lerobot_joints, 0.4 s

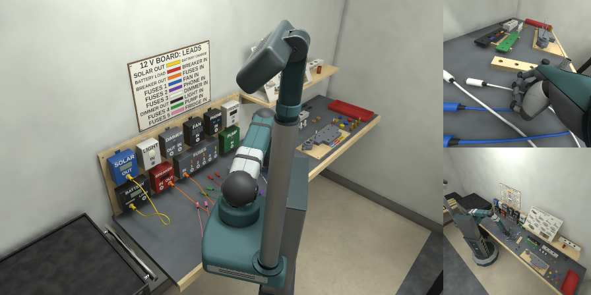R joints 95 72 85 -19 42, 36 -654 837, 39 -24 -89, -61 -79 -5, 0, tips 17 41 106, 23 48 107, 6 43 68. Torso joints 777. Base. Camera -70 752 1951, 20 -80 -57, -97 -24 0
{"j1.pos": 95.1, "j2.pos": 71.6, "j3.pos": 85.3, "j4.pos": -19.2, "j5.pos": 42.5, "grip.pos": 0, "thumb_x.pos": 17.1, "thumb_y.pos": 41.0, "thumb_z.pos": 105.8, "index_x.pos": 23.3, "index_y.pos": 47.9, "index_z.pos": 106.5, "middle_x.pos": 6.5, "middle_y.pos": 43.5, "middle_z.pos": 67.8, "t1.pos": 777.4, "forward.pos": 0.0, "left.pos": 0.0, "turn_left.pos": 0.0}

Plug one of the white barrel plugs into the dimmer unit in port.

{"j1.pos": 97.3, "j2.pos": 69.6, "j3.pos": 91.4, "j4.pos": -22.9, "j5.pos": 42.4, "grip.pos": 0, "thumb_x.pos": 18.7, "thumb_y.pos": 47.2, "thumb_z.pos": 102.6, "index_x.pos": 20.6, "index_y.pos": 43.2, "index_z.pos": 103.2, "middle_x.pos": 6.5, "middle_y.pos": 43.5, "middle_z.pos": 63.8, "t1.pos": 777.4, "forward.pos": 0.0, "left.pos": 0.0, "turn_left.pos": 0.0}
